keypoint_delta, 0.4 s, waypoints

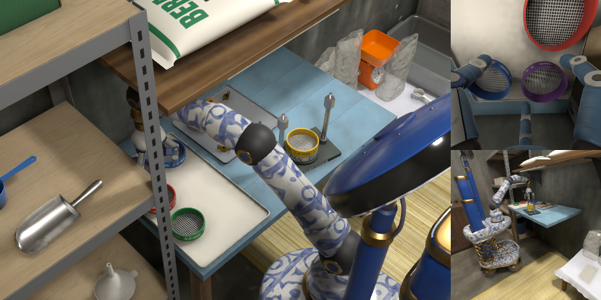R -204 1266 1105, 2 100 0, -98 2 -17, 108, tips 0 -62 147, 54 31 147, -54 31 147. Base. Camera 2091, 0 74 67, 100 0 0

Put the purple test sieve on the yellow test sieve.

R452506505500502505492498499i501500500m500500500 B500500500
